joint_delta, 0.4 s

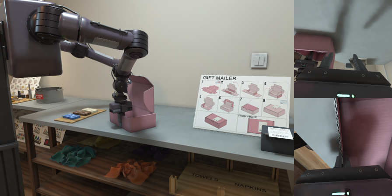R joints 79 17 -110 89 -66 -10 76, 428 -42 20, 0 0 -100, 100 -7 0, 3. L joints 80 17 -117 31 -38 61 36, 651 123 104, -5 -71 -70, 100 -6 0, 64. Torso joints 846. Base. Camera -149 -1012 378, 60 78 -19, 79 -61 -2

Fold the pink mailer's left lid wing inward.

R494498496493506496497497 L509563544608469435477500 B500500500
